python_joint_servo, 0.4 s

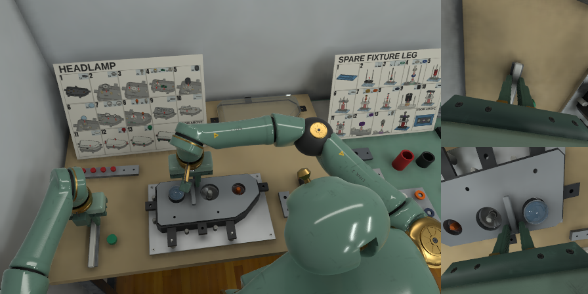R joints 121 -15 -98 62 -105 104 57, 509 140 77, 0 0 -100, 23 97 0, 20. L joints 123 72 -107 100 -119 105 -19, 514 427 30, 0 0 -100, -22 -97 0, 13. Torso joints 171. Base. Camera 72 259 902, 52 -24 -82, -37 -93 4
right.servo_j([2.114, -0.260, -1.705, 1.089, -1.839, 1.818, 0.988])
right.gripper.move(0.020)
left.servo_j([2.145, 1.261, -1.874, 1.749, -2.081, 1.841, -0.335])
left.gripper.move(0.013)
torso.move(0.171)
base.move(0.000, 0.000, 0.000)

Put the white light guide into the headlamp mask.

right.servo_j([2.200, -0.172, -1.703, 1.125, -1.788, 1.870, 0.656])
left.servo_j([2.190, 1.245, -1.832, 1.829, -2.105, 1.947, -0.116])
left.gripper.move(0.000)
